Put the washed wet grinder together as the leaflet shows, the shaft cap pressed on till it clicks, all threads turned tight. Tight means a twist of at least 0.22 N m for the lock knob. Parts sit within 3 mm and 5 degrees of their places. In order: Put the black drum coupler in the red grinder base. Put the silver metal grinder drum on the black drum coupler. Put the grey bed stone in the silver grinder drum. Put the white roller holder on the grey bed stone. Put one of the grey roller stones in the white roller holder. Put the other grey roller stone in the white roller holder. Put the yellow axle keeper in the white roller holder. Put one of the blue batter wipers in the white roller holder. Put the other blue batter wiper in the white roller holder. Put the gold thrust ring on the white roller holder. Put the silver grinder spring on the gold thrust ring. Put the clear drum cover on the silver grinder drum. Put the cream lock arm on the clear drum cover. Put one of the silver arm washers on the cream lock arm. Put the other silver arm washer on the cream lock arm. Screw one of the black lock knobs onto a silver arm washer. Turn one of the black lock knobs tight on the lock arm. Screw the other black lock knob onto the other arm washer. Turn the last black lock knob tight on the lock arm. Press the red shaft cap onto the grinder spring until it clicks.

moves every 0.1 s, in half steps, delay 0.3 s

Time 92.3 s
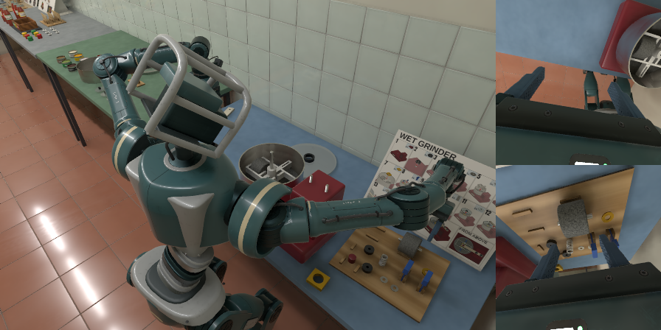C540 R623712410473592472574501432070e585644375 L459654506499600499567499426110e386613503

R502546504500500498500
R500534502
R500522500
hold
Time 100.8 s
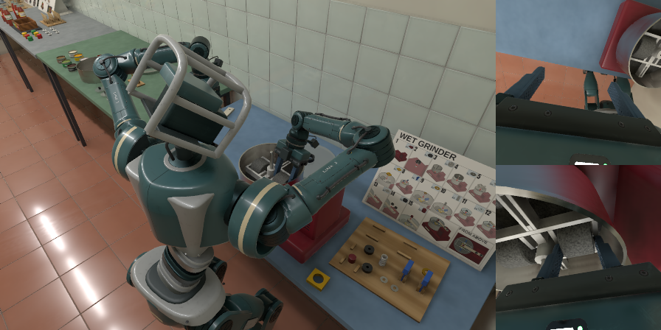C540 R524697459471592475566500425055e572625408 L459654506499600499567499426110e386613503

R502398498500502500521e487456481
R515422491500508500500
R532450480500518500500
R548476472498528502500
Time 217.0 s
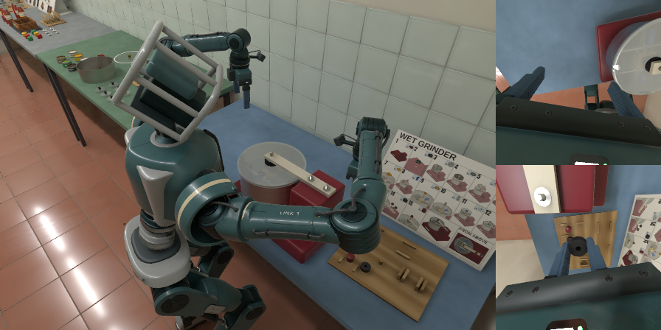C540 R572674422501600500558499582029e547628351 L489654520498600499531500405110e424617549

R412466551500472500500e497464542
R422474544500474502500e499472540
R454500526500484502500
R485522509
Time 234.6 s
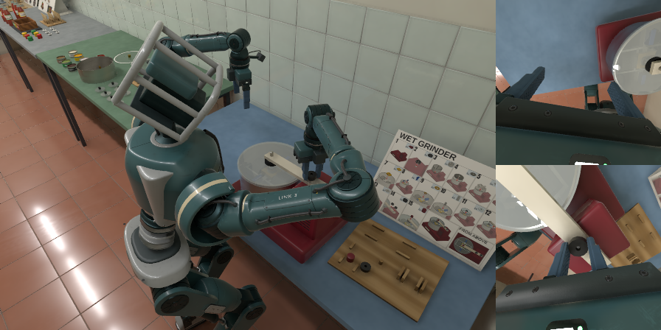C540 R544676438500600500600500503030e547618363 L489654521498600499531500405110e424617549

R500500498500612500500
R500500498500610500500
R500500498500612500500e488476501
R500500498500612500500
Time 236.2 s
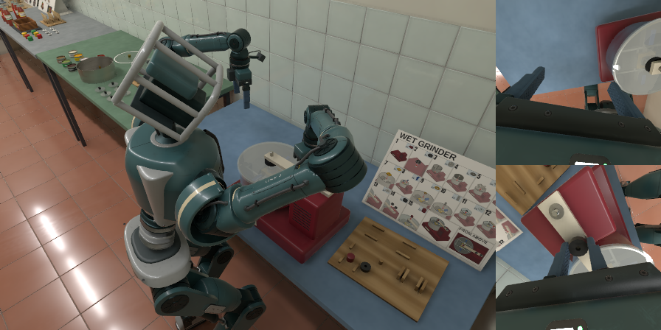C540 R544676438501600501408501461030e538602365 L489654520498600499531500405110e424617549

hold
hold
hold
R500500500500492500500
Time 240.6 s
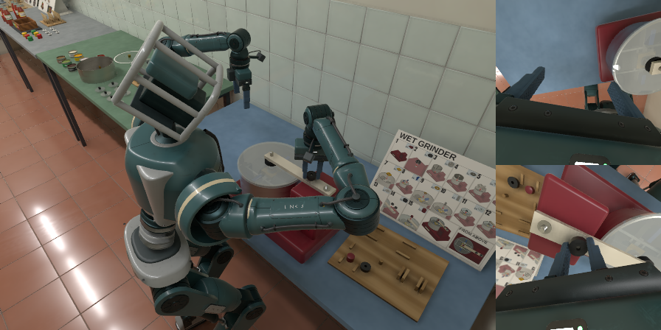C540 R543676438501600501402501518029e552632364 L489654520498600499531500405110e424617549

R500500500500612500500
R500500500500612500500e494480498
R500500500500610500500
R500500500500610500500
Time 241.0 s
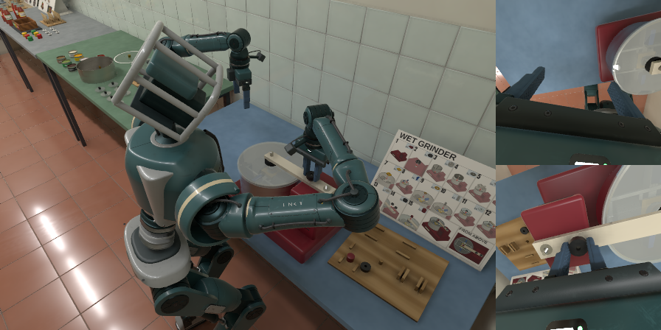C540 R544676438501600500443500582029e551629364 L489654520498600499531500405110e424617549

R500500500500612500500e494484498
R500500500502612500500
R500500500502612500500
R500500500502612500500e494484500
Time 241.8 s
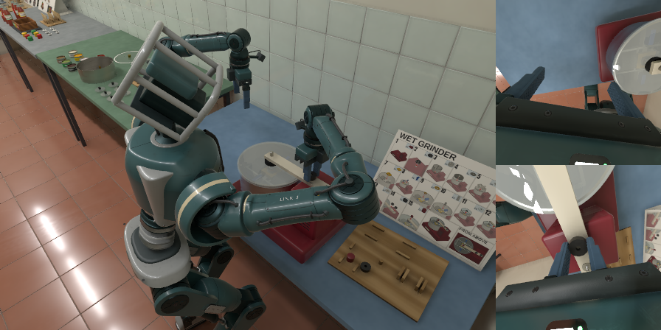C540 R544676438500600499586500551029e549622363 L489654520498600499531500405110e424617549

R500500498502612500500e490482495
R500500498500612500500
R500500498500610500500e490478499
R500500498500610500500
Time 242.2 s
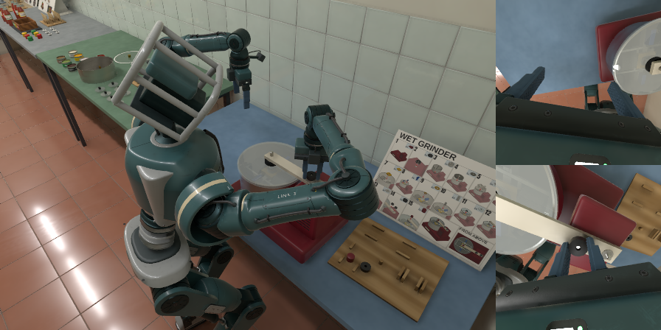C540 R543676438500600500593500462029e546617363 L489654521498600499531500405110e424617549

R500500498500612500500e488476501
R500500498500612500500
R500500498500612500500e486474503
R500500498500612500500
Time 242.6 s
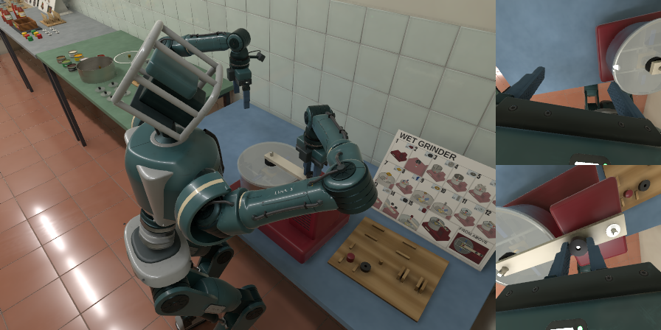C540 R543676438500600501545501411029e545614363 L489654521498600499531500405110e424617549

R500500498500612500500e484474505
R500500498500612500500
R498500500500612500500e481472507
R498500500500604500500
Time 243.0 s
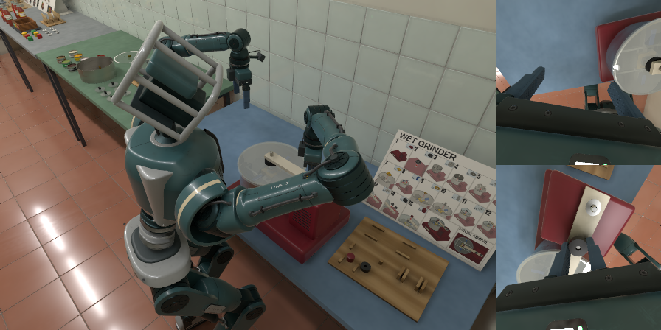C540 R543676438501600501465501406029e542609363 L489654521498600499531500405110e424617549

R498500500502566500500
hold
R498500498500504500500
hold
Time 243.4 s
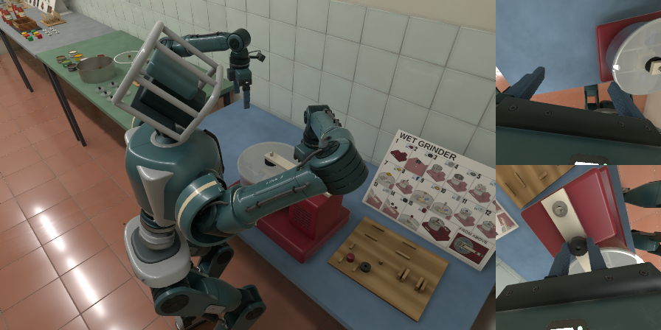C540 R544676438501600501410501457029e539603365 L489654520498600499531500405110e424617549

hold
R498500500500498500512
hold
hold
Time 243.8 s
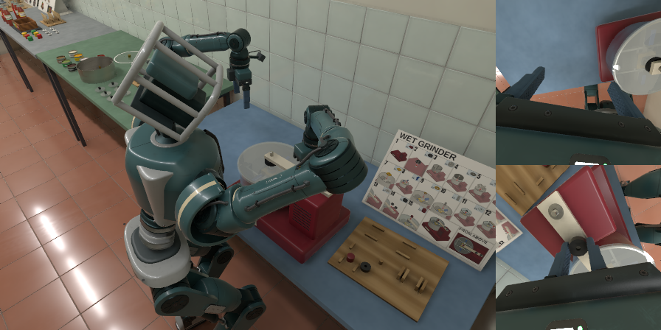C540 R544676438501600501408501462029e538602365 L489654521498600499531500405110e424617549

hold
R500500500500492500500
R500500498500454500500e504508494
R500500498500412500500
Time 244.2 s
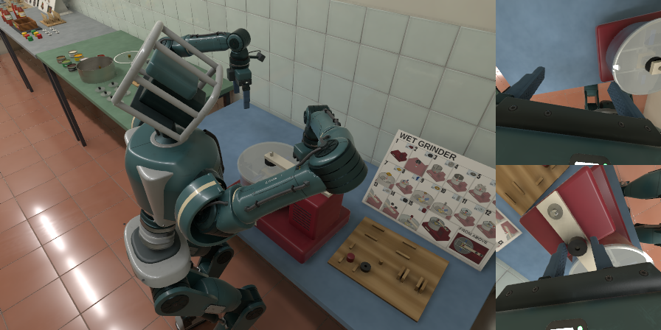C540 R543676438501600501408501461041e538602365 L489654520498600499531500405110e424617549

R500500498500392500500
R500500500500390500500e517526491
R502502500500390500500
R502500500500390500500e512522495
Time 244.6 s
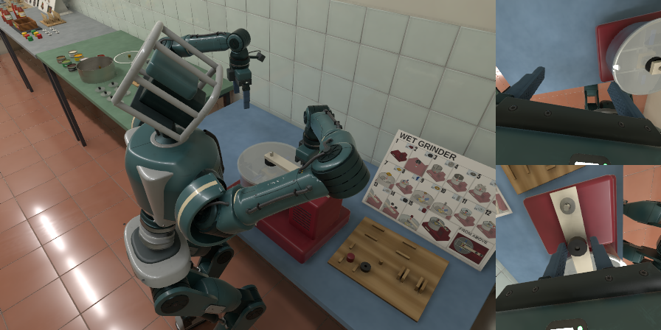C540 R543676438500600501433501426041e540605364 L489654520498600499531500405110e424617549

R502500500500388500500
R500500500500388500500
R500500500500388500500e512520497
R500500500500388500500
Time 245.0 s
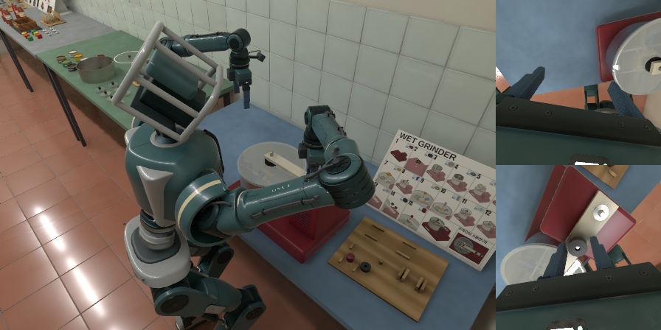C540 R543676438500600501508501400041e543610363 L489654520498600499531500405110e424617549

R500500500500390498500
R500502500500390500500e508520501
R502500500500388500500
R502500500500388500500e508518503
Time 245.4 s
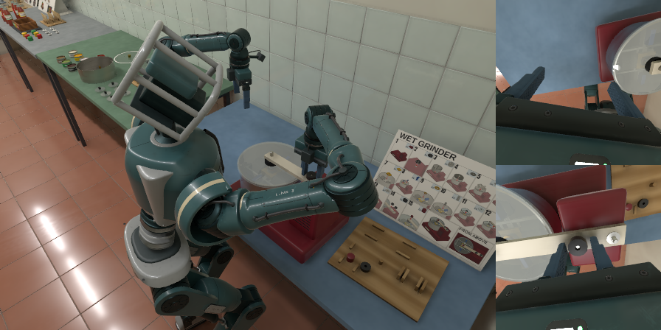C540 R543676438500600501579501438041e546615363 L489654520498600499531500405110e424617549

R500500500500388500500
R500500502500390498500e506514502
R500500500500388498500
R500500500500388500500
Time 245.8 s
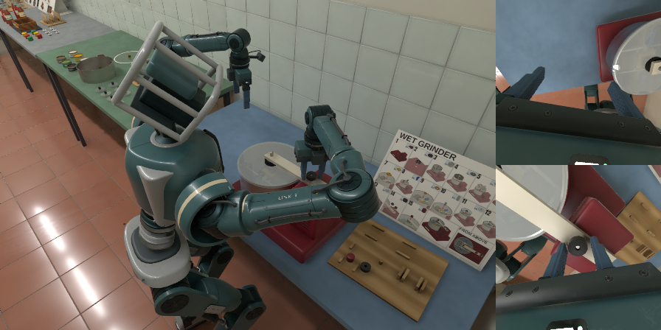C540 R544676438500600500597500526041e548621363 L489654520498600499531500405110e424617549

R500502500498388500500e506512502
R500502502500390498500
R498500502500390498500
R500500500500390500500e504512502
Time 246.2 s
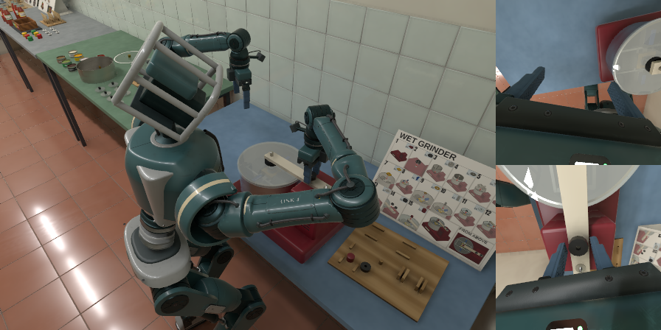C540 R544676438500600500555500583041e549624363 L489654520498600499531500405110e424617549

R500500500500388500500
R498500500500388500500
R498500500500388500500
R500500500500390500500e504512502
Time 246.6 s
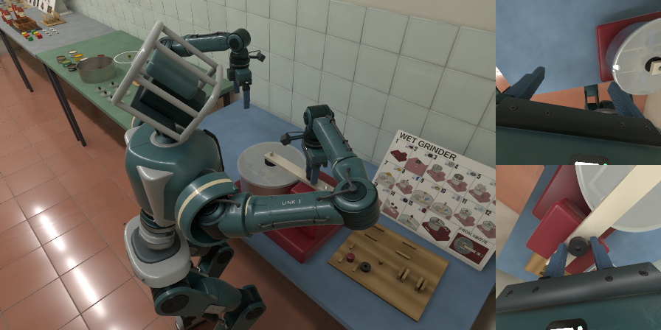C540 R544676438501600500477500597041e550626363 L489654520498600499531500405110e424617549

R500500500500390498500
R500500500500396498500
R500500500500434500500
R500500500500476500500
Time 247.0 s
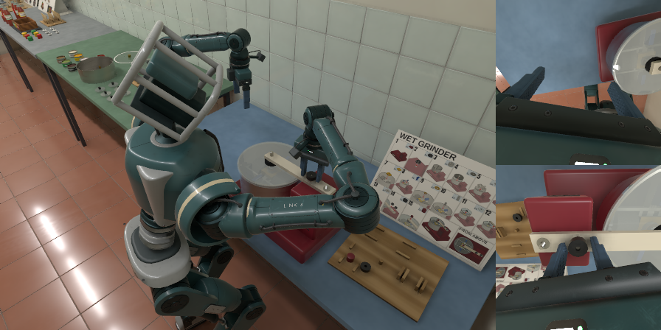C540 R543676438501600501413500550041e551630364 L489654520498600499531500405110e424617549

hold
R500500500500500500460
hold
hold
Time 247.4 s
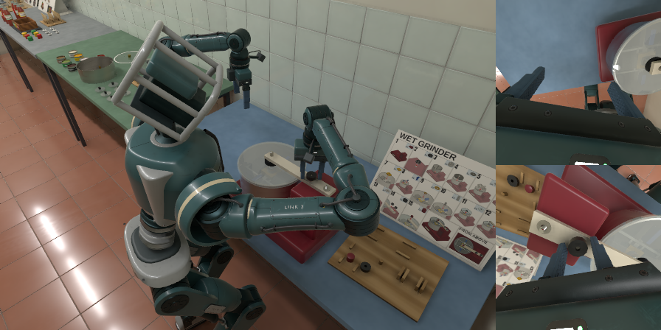C540 R543676438501600501401501512041e552632364 L489654520498600499531500405110e424617549

hold
R498500500500508500500e498492500
R498500500500544500500e496486500
R500500500500580502500
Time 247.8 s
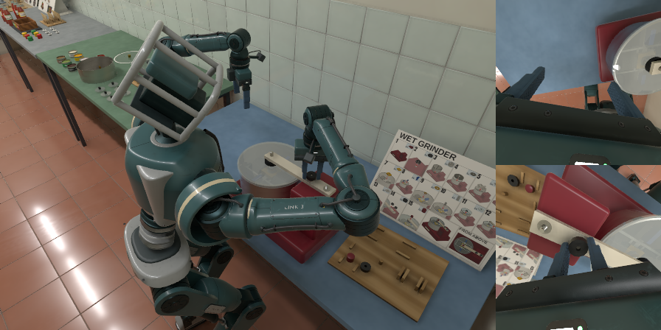C540 R543676438501600501401501512031e552632364 L489654520498600499531500405110e424617549

R500500500500600502500
R500500500500604502500e496486500
R500500500500604502500
R500500500500604500500
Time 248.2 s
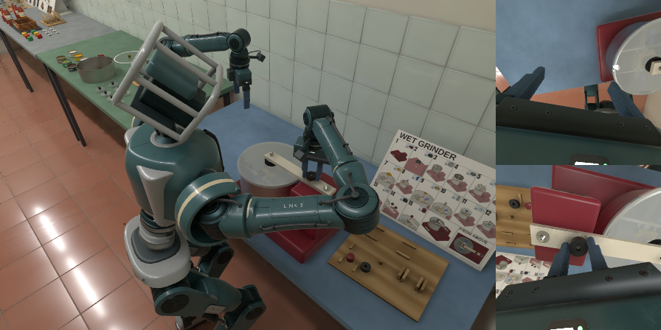C540 R543676438501600501413501549031e551630363 L489654520498600499531500405110e424617549

R500500500500604500500e496484498
R500500500502604500500
R500500500502604500500
R500500500502604500500e494486500
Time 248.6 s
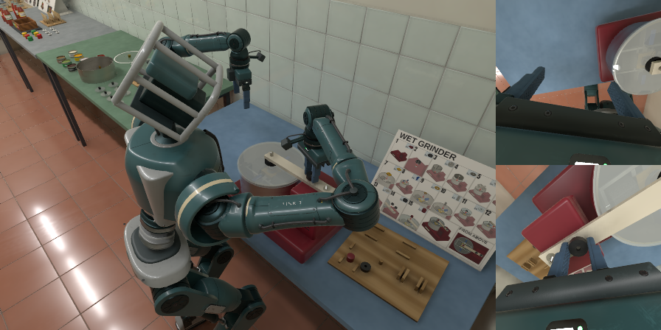C540 R544676438501600500472500596031e551628364 L489654520498600499531500405110e424617549

R500500500502604500500
R500500500502604500500e492482495
R500500498502604500500
R500500498502604500500
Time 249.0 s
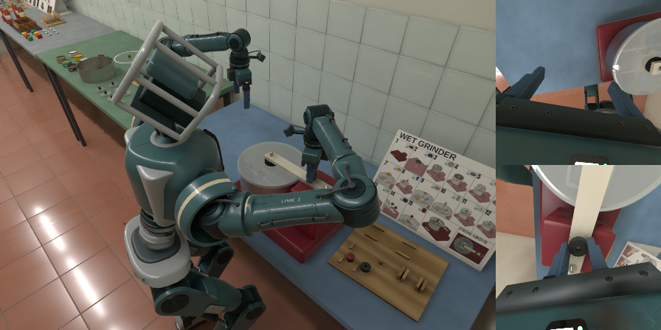C540 R544677438501600500546500589031e550625363 L489654520498600499531500405110e424617549

R500500498500604500500e492482497
R500500498500604500500
R500500498500604500500
R500500498500604500500e492482497
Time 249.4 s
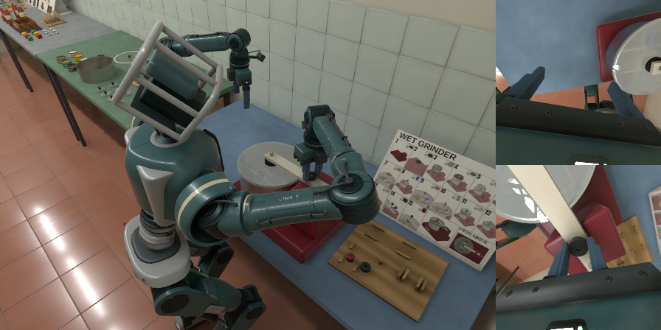C540 R544677438500600500595500532031e548622363 L489654521498600499531500405110e424617549

R500500498500604500500
R500500498500600500500e490480497
R500500498500576500500
R500500498500550500500
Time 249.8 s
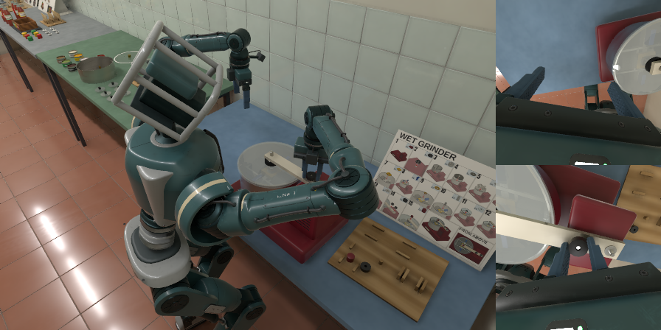C540 R544677438500600500586500448031e546617363 L489654521498600499531500405110e424617549

R500500498500538500500
R500500498500536500500
R500500498500536500500
R500500498500536500500e494488500
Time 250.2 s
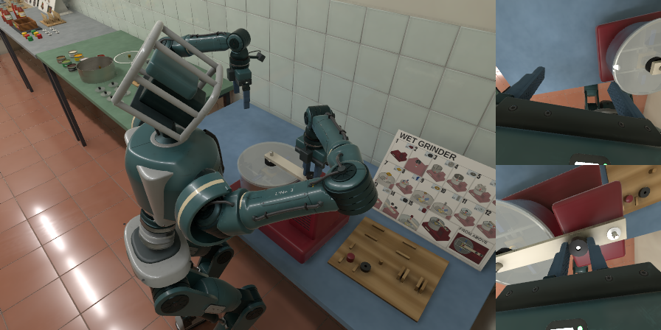C540 R544677438500600501558500419031e545615363 L489654521498600499531500405110e424617549

R500500498500536500500
R502500498500534500500
R502500498500534500500
R502500498500534500500
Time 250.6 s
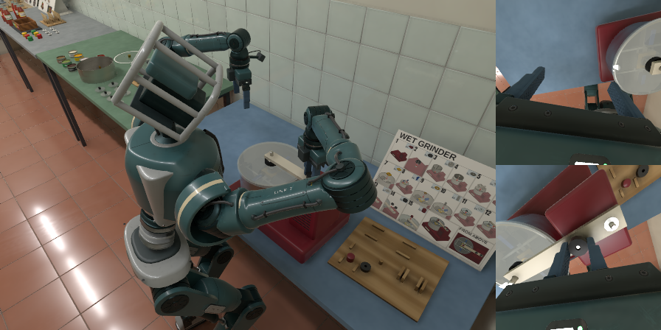C540 R543677438500600501535501406030e545613363 L489654521498600499531500405110e424617549

R502500498500536500500
R502500498500534500500
R502500498500524500500
hold
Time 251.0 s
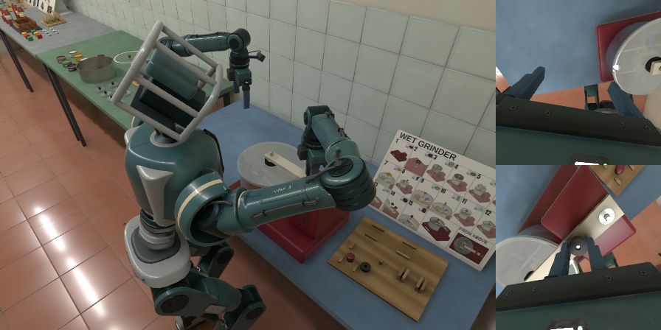C540 R543677438500600501512501401029e544612363 L489654521498600499531500405110e424617549

hold
R502500498500502500512
hold
hold
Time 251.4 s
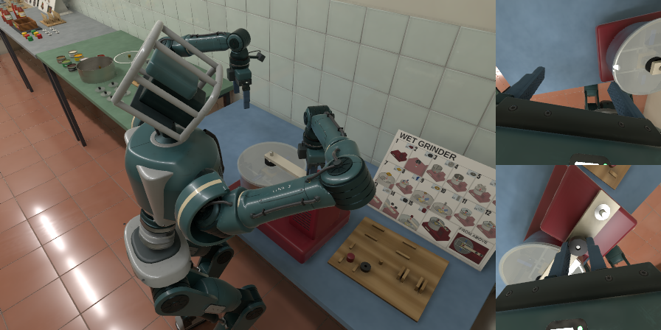C540 R543677438500600501499501400029e544611363 L489654521498600499531500405110e424617549

hold
hold
hold
R498488500
R500474498500500500504e490486497
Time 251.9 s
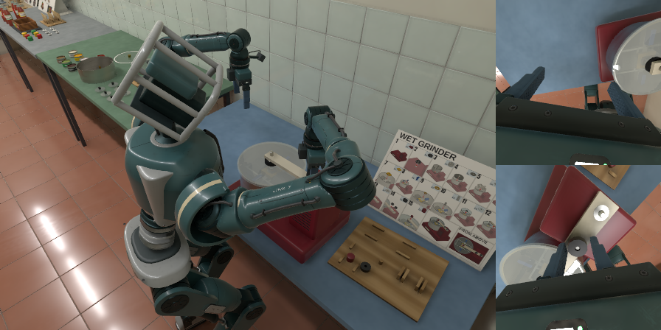C540 R543677438500600501499501400041e544611363 L489654520498600499531500405110e424617549

R515462485500498500500
R533458467500494500500
R553472442500492500500
R568492425500488500500
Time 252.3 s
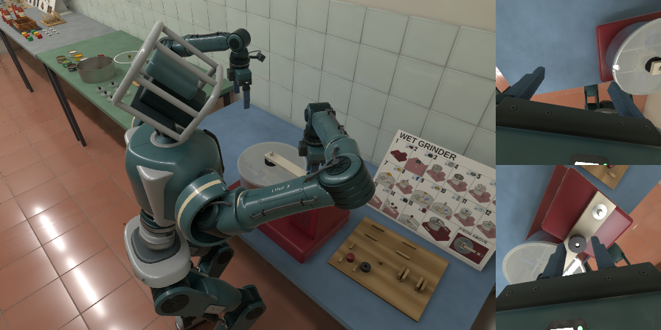C540 R544673437500600501499501400045e543610362 L489654521498600499531500405110e424617549

R575506420498486500500e491532437
R574514422498488500500e490530445
R566536429500490500500e494536453
R557564438500490500500
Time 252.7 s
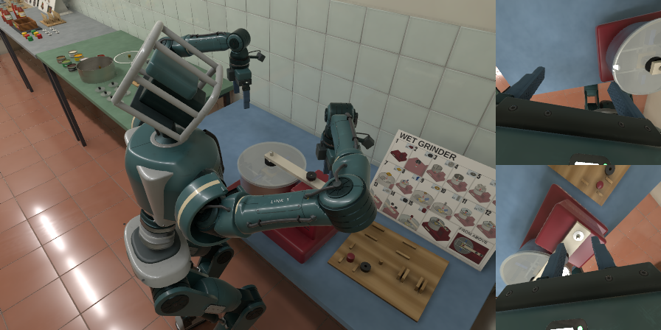C540 R556668424500600502506502400045e541613352 L489654520498600499531500405110e424617549

R548584452498492498500
R539594459498494498500
R535598463500494500500
R535600463500494500500
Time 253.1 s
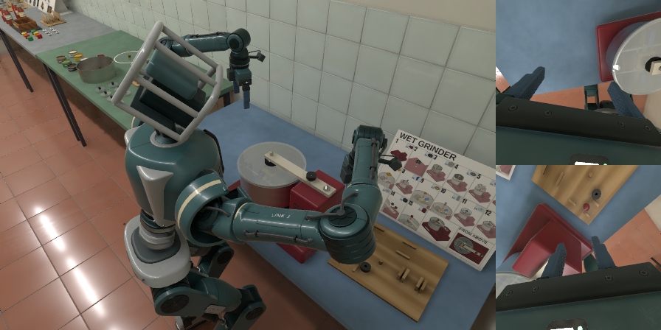C540 R570678410500600501514501401045e540621341 L489654520498600499531500405110e424617549

R535598463500494498500
R535598463500494498500
R533594465500494500500
R531588468500494500500
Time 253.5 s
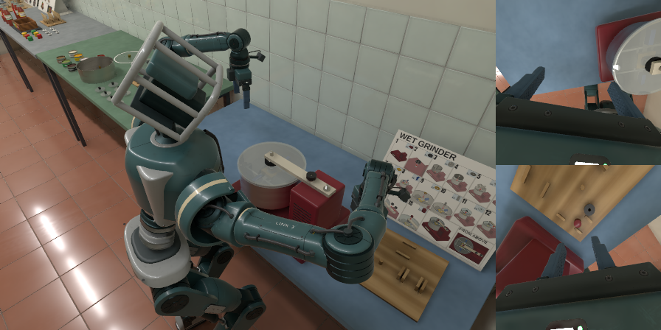C540 R578699402500600501518501402045e541631337 L489654520498600499531500405110e424617549

R520566482e504536498
R506544494
R500522500
hold
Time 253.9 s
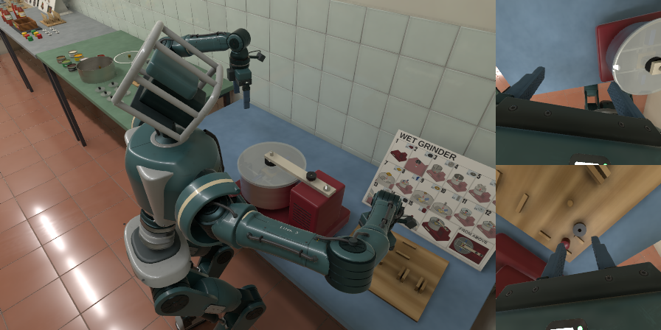C540 R585720395500600501523501403045e543641337 L489654520498600499531500405110e424617549

hold
hold
R500520500
R500542500
R500552500
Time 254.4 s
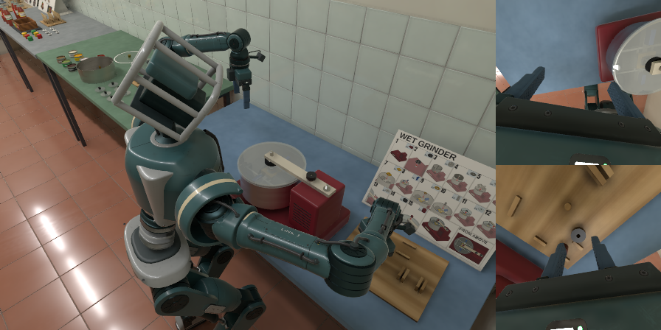C540 R585723395500600501523501403045e543643337 L489654520498600499531500405110e424617549

R500548500
R498536500
R500522500500500498500
R500510500
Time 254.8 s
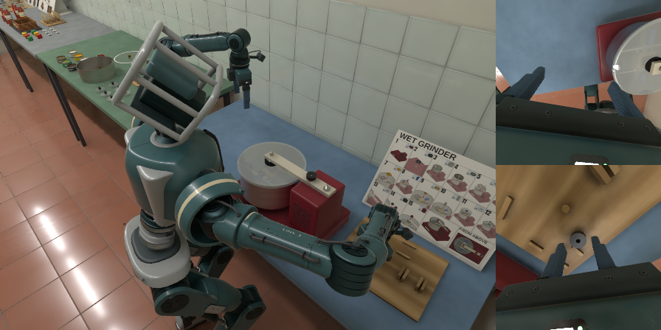C540 R585730395500600500523500403045e544645339 L489654520498600499531500405110e424617549

R500504500
hold
R500500500500500500460
R500500500500500500460
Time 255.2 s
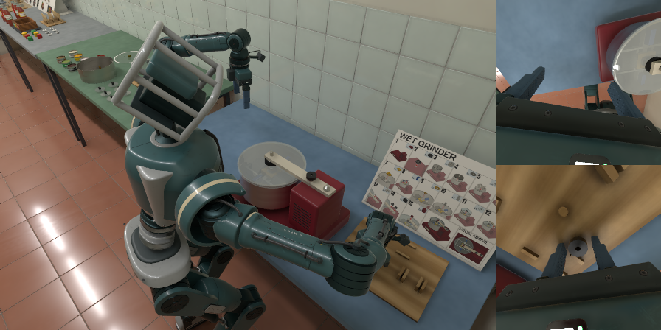C540 R585736395501600500523500403045e545647340 L489654520498600499531500405110e424617549

R500500500500500500460
R500500500500500500465
hold
hold
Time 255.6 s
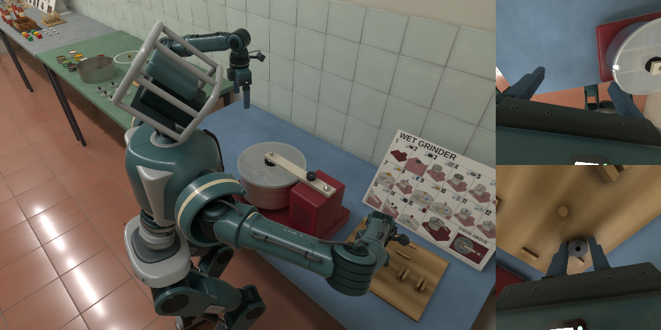C540 R585736395501600501523500403031e545647340 L489654520498600499531500405110e424617549

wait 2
R500466500
R500432500
R500408500e487468483
R498404500e487466485
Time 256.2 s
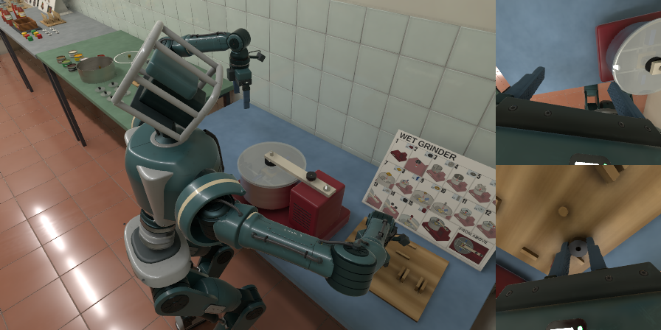C540 R585735395501600500523500403029e545647340 L489654520498600499531500405110e424617549

R496410506500492502500
R491424509500482502500
R487444515500474500500
R483456517498468500500
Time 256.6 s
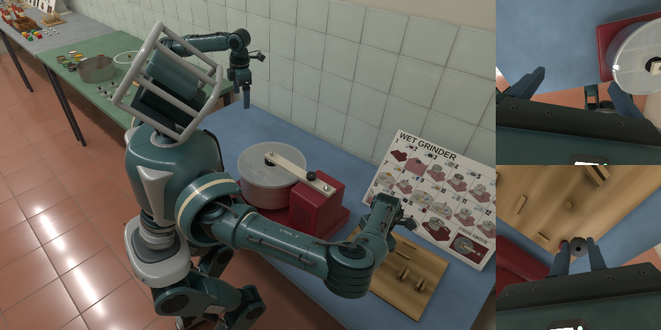C540 R585716395501600501523501403029e542641336 L489654521498600499531500405110e424617549

R482462519498464500500
R482462521500462500500
R482462521500464500500
R480462520500464500500
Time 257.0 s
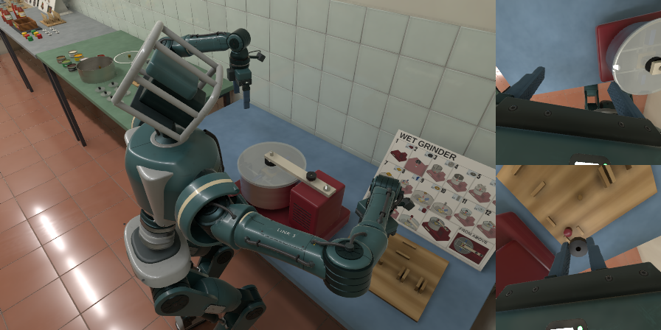C540 R581704398501600500543500410029e541638335 L489654520498600499531500405110e424617549

R480464520500464500500e501482508
R482462519500464500500e501480508
R482462519500464500500e501484508
R480462520500464502500e503486510
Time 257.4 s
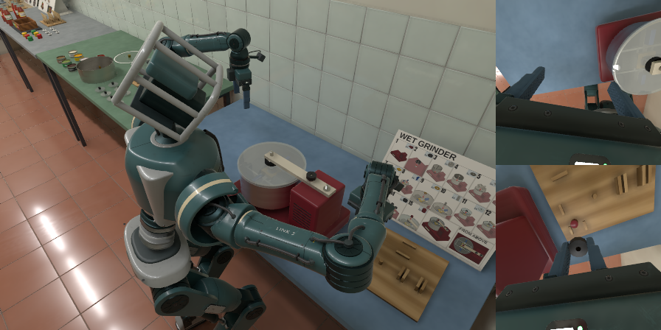C540 R577696402501600501566500425029e541636336 L489654520498600499531500405110e424617549

R480464520500464502500e503486510
R482462521500464500500
R482462521500464500500
R482462519500464500500
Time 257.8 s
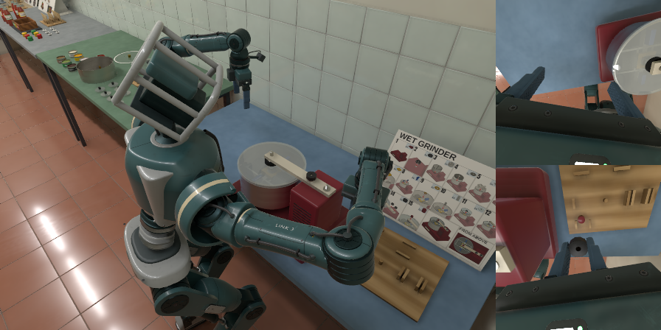C540 R573688406500600501583500445029e542632338 L489654520498600499531500405110e424617549

R482462519500464500500
R480464518500464500500
R480466520500464500500
R482468521500464500500
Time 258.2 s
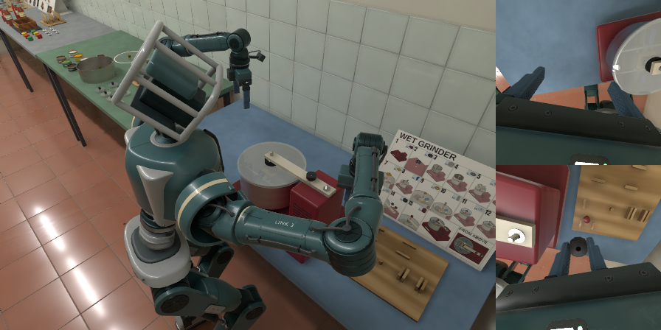C540 R569680411500600501595500469029e542629340 L489654520498600499531500405110e424617549

R482472521500464500500e503482516
R480476518500464500500e501482514
R480478518500464500500
R480478520500464500500
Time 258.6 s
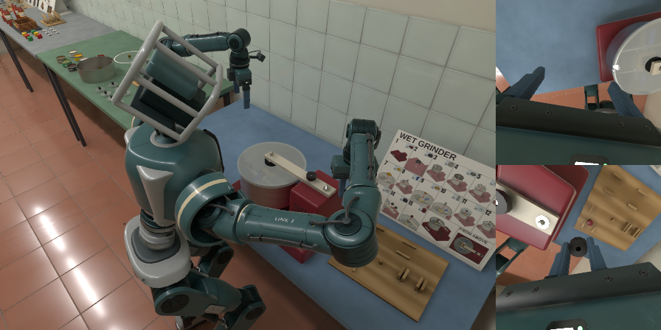C540 R565672415500600501600500496029e543627343 L489654520498600499531500405110e424617549

R482478521500464500500
R482478521500464500500
R482478519500464500500
R480478518500464500500
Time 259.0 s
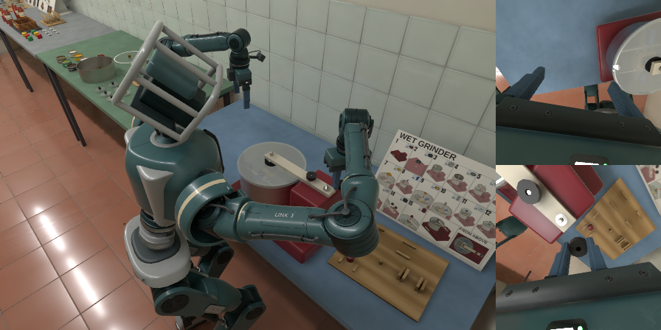C540 R561667419500600501597499523029e543624346 L489654520498600499531500405110e424617549

R480478520500464500500
R480480520500464500500e501484518
R482484519500466500500
R487490515500470500500
